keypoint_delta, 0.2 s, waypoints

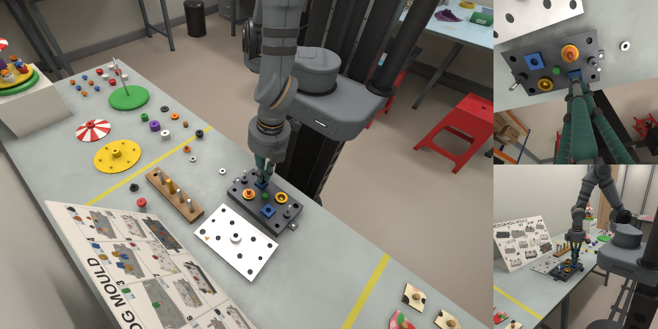R 66 584 430, 0 100 0, -98 0 22, 10. Base. Camera 657, 3 78 63, 100 -3 0

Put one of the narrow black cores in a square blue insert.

R498505499493500503512500498
